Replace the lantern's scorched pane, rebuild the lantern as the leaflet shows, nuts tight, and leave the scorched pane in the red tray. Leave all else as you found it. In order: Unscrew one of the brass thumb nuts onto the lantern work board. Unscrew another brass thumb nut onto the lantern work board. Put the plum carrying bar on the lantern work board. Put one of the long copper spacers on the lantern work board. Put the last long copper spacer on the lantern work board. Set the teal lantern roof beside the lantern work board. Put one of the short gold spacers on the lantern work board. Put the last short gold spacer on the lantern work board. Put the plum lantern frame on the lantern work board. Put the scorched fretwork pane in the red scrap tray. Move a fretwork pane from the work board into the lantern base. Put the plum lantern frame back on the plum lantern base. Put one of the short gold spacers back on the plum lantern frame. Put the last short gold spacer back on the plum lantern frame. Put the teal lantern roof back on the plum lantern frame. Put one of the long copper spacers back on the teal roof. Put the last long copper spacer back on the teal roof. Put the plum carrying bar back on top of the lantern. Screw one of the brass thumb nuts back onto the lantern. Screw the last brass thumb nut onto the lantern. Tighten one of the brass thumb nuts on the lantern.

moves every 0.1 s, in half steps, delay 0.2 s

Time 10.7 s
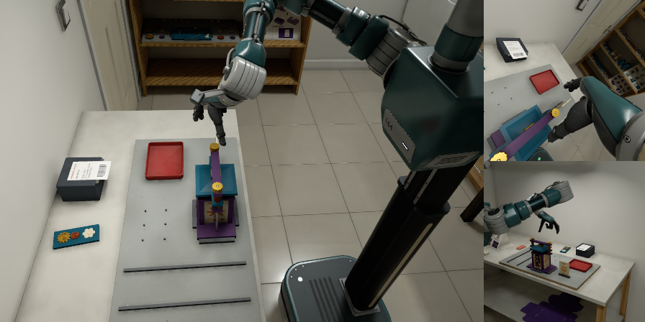C546 R491653428499600497447502585096t515488623i524605624m506606625r490540566l479539560e528580483

hold
R504498500
hold
hold
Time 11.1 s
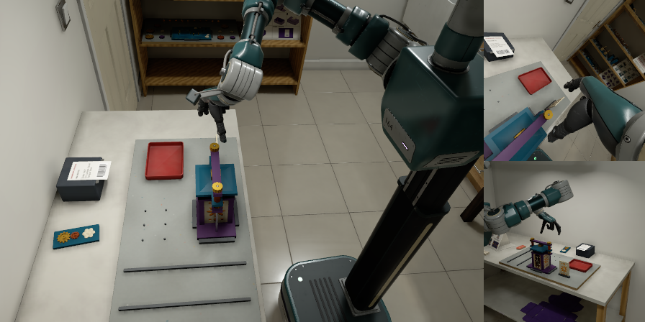C546 R492653431501600500452500587096t515488623i524605624m506606625r490540566l479539560e528580483

hold
hold
hold
R506498495
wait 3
Rt500504501i500493501m500496500
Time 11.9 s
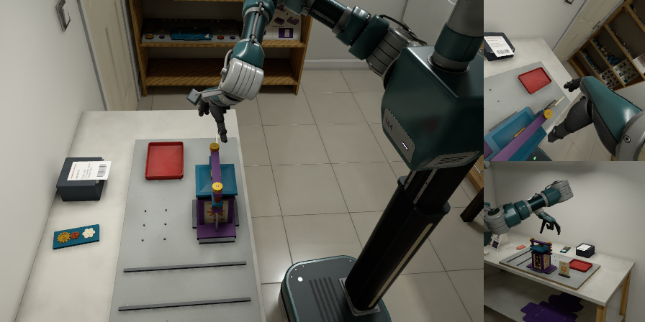C546 R492653431501600500451500587096t515488623i524605624m506606625r490540566l479539560e528580483

R504498496t500509501i500487501m500491500
Rt500511501i500486501m500488500
Rt500513500i500489500m500488500
R504502498t500512500i500489500m500488500
R504504498t500512500i500489500m500488500
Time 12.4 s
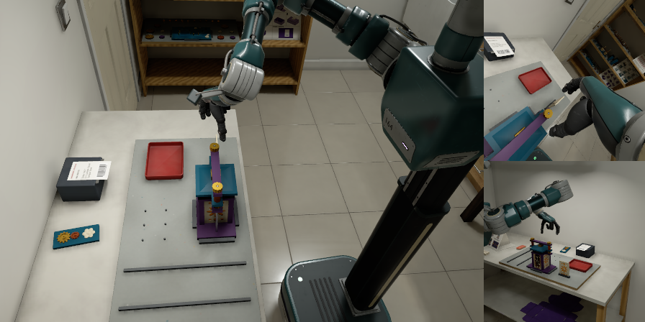C546 R492653430501600500451500587077t515500624i524590626m506594625r490540566l479539560e528580483

R504506496t500513500i500489500m500488500
R504506496t500512500i500488500m500488500
R504508496t500510500i500495500m500488500
R504508498t500508500i500494500m500495500
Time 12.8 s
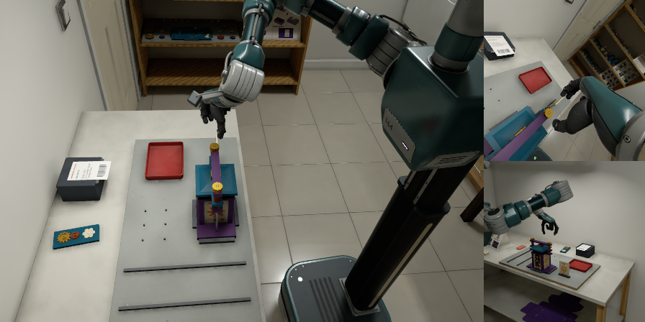C546 R493654430501600500451500587046t515516624i524576626m506579625r490540566l479539560e527580482

R504510496498500500500t500502500m500495500
R506510495t500503500
R506512495t500503499i500497499m500497499r500500499
R504512496t501511498i499494499m500494499r500500497l500500498
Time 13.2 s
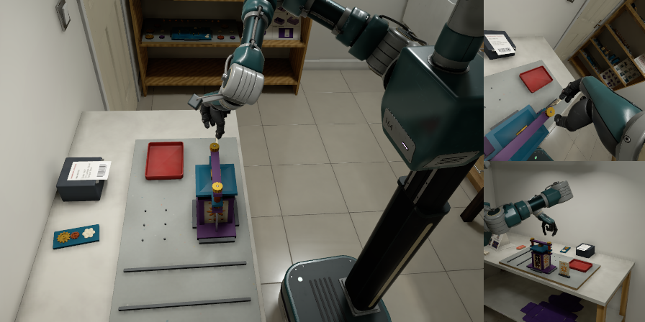C546 R493656430501600499451501587033t515522624i524570626m506571625r490540566l479539560e527582482

R504514496t500501500i500499500m500499500r500501500l500499500
R504514496500498502500i500502501m500501501r500500501
R504514498l500500501
R504514498i500502500
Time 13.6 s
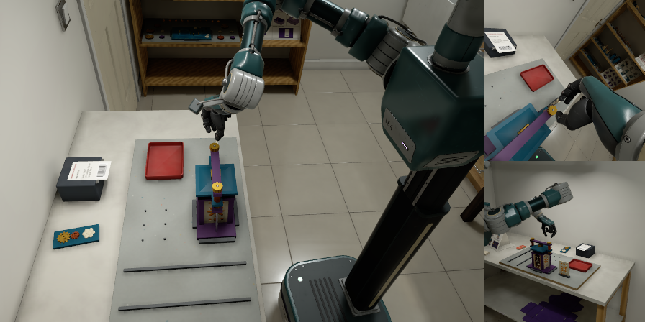C546 R493659429500600499451501587027t515526624i523568625m506568625r490540566l479539560e526583481

R504514498
R504512496
R504510496
R504510498
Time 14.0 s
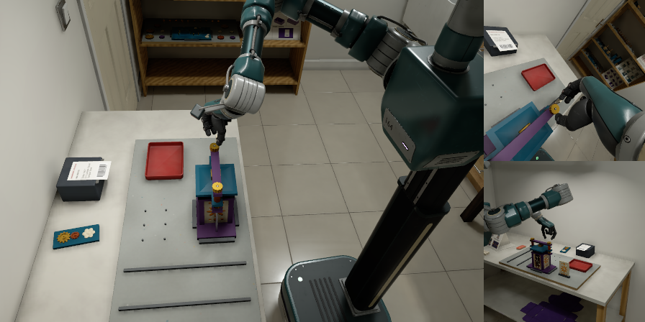C546 R493662429500600499451501587030t515524624i523569625m506569626r490540566l479539560e525585481

R504508498
R502508498
R502506498
R504506498
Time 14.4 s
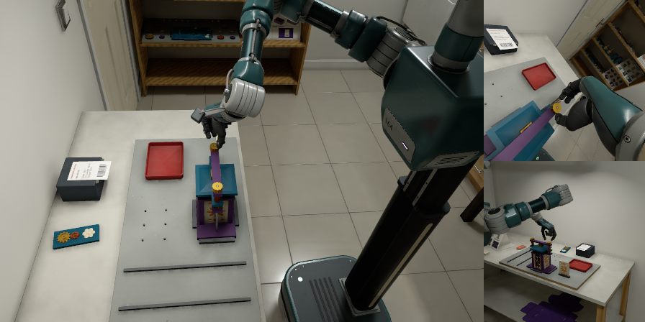C546 R493664429500600499451501587030t515524624i523570625m506569626r490540566l479539560e525586480

hold
R504502498
R502504500
R502506500
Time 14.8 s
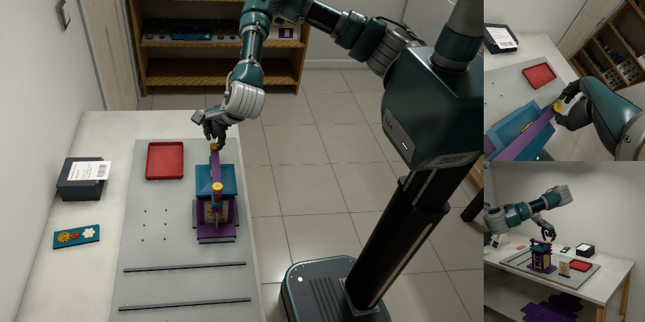C546 R494665429500600499451501587030t515524624i523570625m506569626r490540566l479539560e525586480

hold
hold
hold
R502510498498500500500
R502520498t500503500i500497500m500497500e498504498
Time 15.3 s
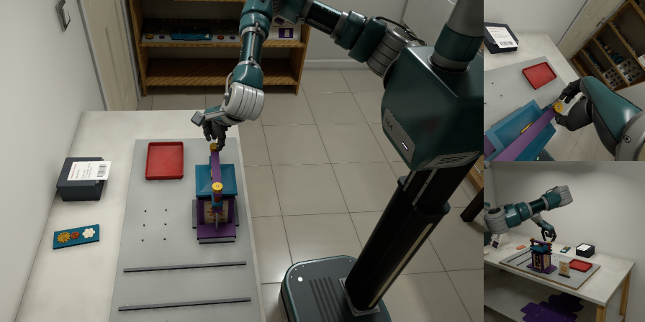C546 R493666429500600499451501587030t515524624i523570625m506569626r490540566l479539560e524587480

R502520500t500505500i500495500m500494500e498504498
R502508498i500495500e498504496
R502502498t500504500i500495500m500494500
Rt500504500i500499500m500500499
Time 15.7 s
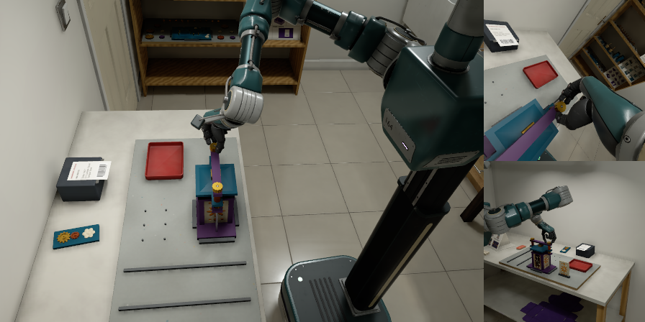C546 R493669429500600498451501587022t515528624i524566626m506565626r490540566l479539560e524588480

Rt500501500i500498500m500498499
Rt501513496i499493498m500493497r500500498l500500499
Rt502524491i498486495m500486494r500500497l501500497
R504500498t502524491i498486495m500486494
Rt502522492i498488496m499487495r500500497l501501497
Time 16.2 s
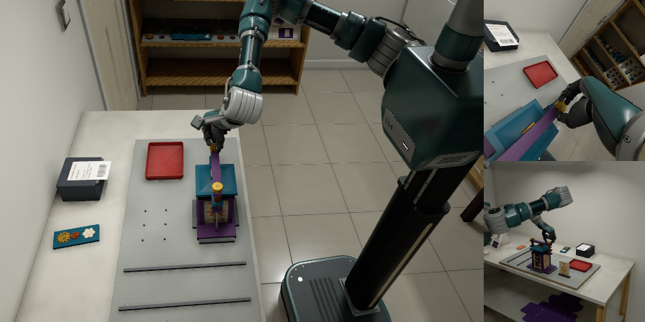C546 R493669429500600498451501587018t516531624i524564625m506564625r490540565l479539559e524588480

R504500498500494500500t502526489i498485495m499485494r500500497l501500497
R502500498500484500500t503529487i498484494m499484493l500500498
R502500498500464502500t502525490i498485495m500486494r500500497l500500498
R502500498500438502500t502527488i497484494m500485493l500500498
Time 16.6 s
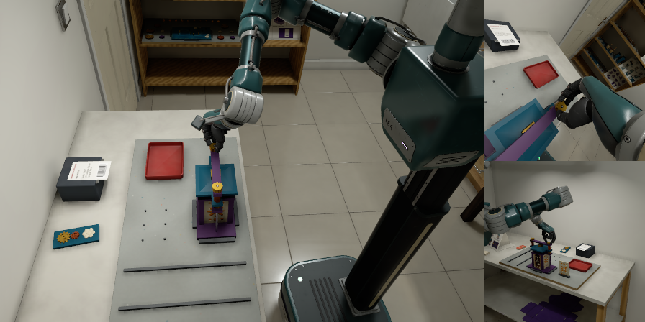C546 R493669429500600498447502585017t516532624i524564625m506563625r490540561l479539555e524588481

R502502498500416500500t500528488r500501497l500501498e532492561
R504502498500402500500t498526489l500501498e544510582
R504502498498394500500t495525489m500486494r500501498
R504502498498390500500e571546608
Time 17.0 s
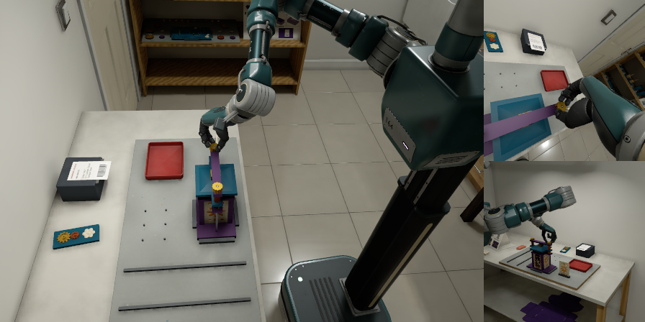C546 R493669429500600499411501546016t521532623i524563625m505563625r490541558l479540553e530587492

R504502498498392502500t495525490i498485495r499501499l500501499
R506502497498394502500
R506502497498402500500t496527489r500501499
R506502497500416500500
